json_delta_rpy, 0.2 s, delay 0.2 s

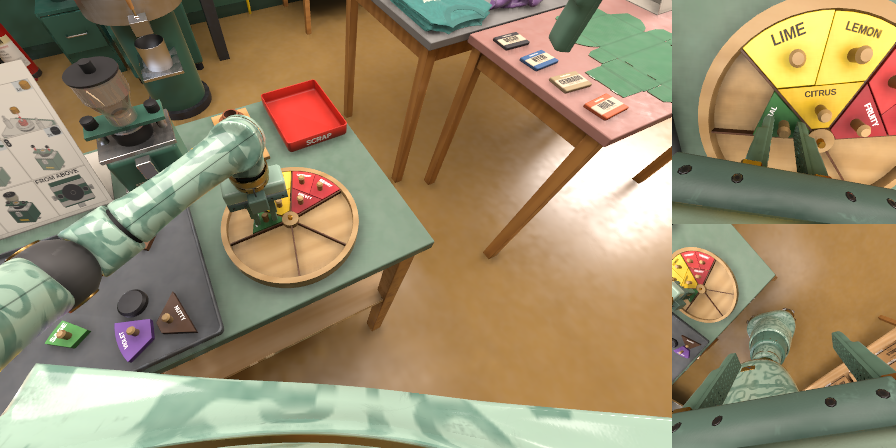R 362 -197 1285, 0 0 -100, 0 -100 0, 110. L 473 182 842, 1 -1 -100, 40 -92 1, 25. Base. Camera 122 5 1396, 53 4 -85, 8 -100 0

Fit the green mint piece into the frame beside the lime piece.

{"left": {"position": {"x": -3.1, "y": 6.1, "z": 17.1}, "rotation": {"roll": 0.0, "pitch": -0.1, "yaw": 0.5}}}
